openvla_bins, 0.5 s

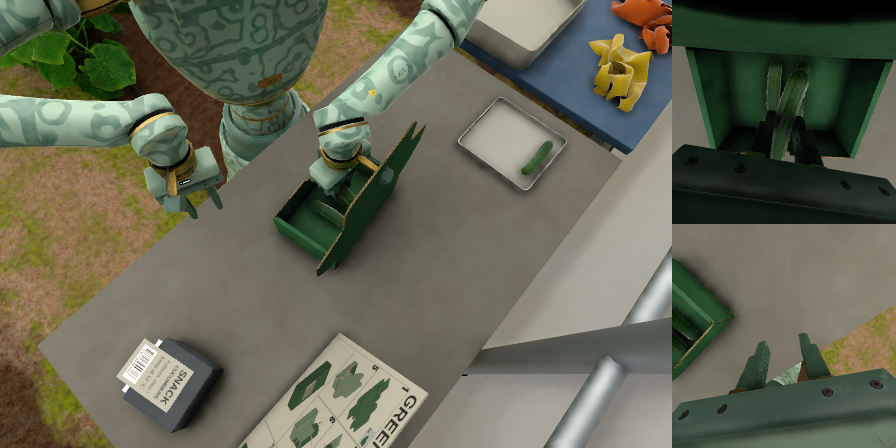R -246 -32 727, 7 51 86, -91 39 -16, 38. L 8 -75 779, 0 36 93, -71 66 -26, 23. Base. Camera 813, 1 -36 -93

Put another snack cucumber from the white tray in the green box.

128 128 128 128 128 128 88 99 187 161 127 117 97 43 128 128 128
